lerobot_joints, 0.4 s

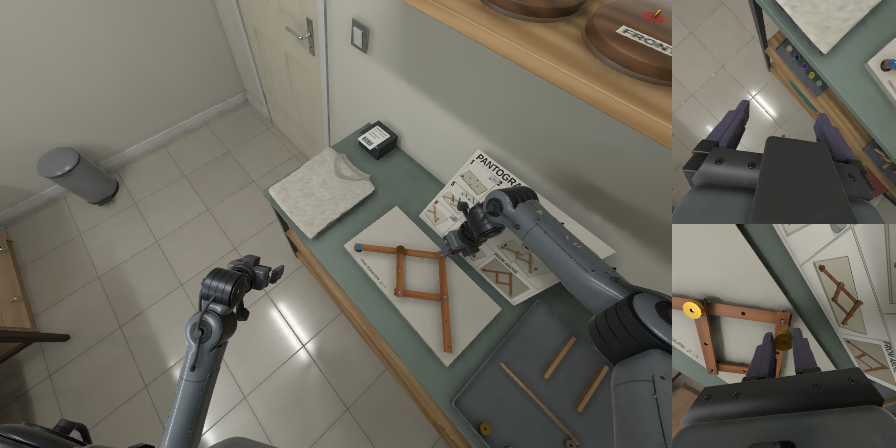R joints 70 32 -92 61 -71 -9 -88, 563 -279 102, 0 0 -100, 43 -90 0, 26. L joints -27 -1 4 132 -5 -77 2, 369 261 158, 47 2 -88, 1 -100 -2, 94. Torso joints 569. Base. Camera 220 14 860, 42 10 -90, 23 -97 0
{"right_j1.pos": 69.7, "right_j2.pos": 32.0, "right_j3.pos": -91.7, "right_j4.pos": 60.9, "right_j5.pos": -70.7, "right_j6.pos": -8.8, "right_j7.pos": -87.9, "right_grip.pos": 27, "left_j1.pos": -26.8, "left_j2.pos": -1.2, "left_j3.pos": 3.5, "left_j4.pos": 132.4, "left_j5.pos": -5.0, "left_j6.pos": -77.5, "left_j7.pos": 1.6, "left_grip.pos": 100, "t1.pos": 568.8, "forward.pos": 0.0, "left.pos": 0.0, "turn_left.pos": 0.0}

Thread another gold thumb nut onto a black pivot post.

{"right_j1.pos": 69.9, "right_j2.pos": 31.0, "right_j3.pos": -92.1, "right_j4.pos": 59.4, "right_j5.pos": -70.4, "right_j6.pos": -8.4, "right_j7.pos": -89.6, "right_grip.pos": 0, "left_j1.pos": -26.8, "left_j2.pos": -1.4, "left_j3.pos": 3.6, "left_j4.pos": 132.4, "left_j5.pos": -5.1, "left_j6.pos": -77.5, "left_j7.pos": 1.5, "left_grip.pos": 100, "t1.pos": 568.8, "forward.pos": 0.0, "left.pos": -0.1, "turn_left.pos": 0.0}
